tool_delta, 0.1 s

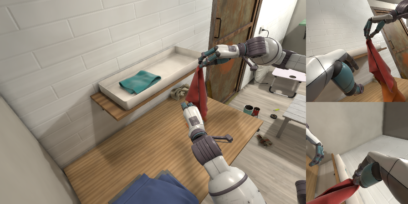R 207 398 787, -78 56 28, -62 -67 -40, 0, tips 21 50 154, 30 62 155, 7 62 154. L 122 578 611, 2 66 75, 30 71 -63, 55, tips 22 -20 153, 30 -96 155, 6 -96 154. Base. Camera 844, -7 61 79, 99 11 0

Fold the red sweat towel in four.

R507495498501500488500t505537483i498477489m500489494 L500500500500500500499t500500500i500500500m500500500 B500500500
